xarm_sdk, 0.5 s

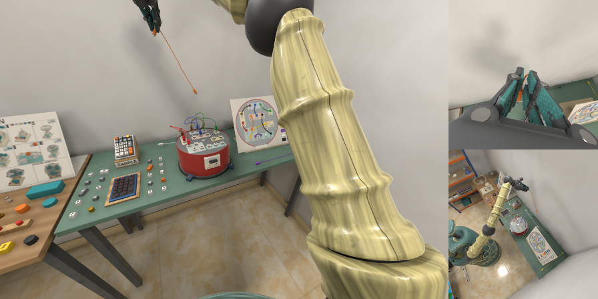R 966 -4 582, 72 -13 -68, -33 -93 -17, 10. Base. Head -18 34. Camera 134 -28 496, 79 -26 -56, -31 -95 0
arm.set_servo_cartesian([966.4, -3.9, 582.4, -166.2, -45.7, -29.4])
arm.set_gripper_position(77)
base.move(0.0, 0.0, 0.0)
head.move(-18.0, 34.0)

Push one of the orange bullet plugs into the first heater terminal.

arm.set_servo_cartesian([909.3, 68.3, 505.4, -180.2, -41.8, 1.2])
arm.set_gripper_position(58)
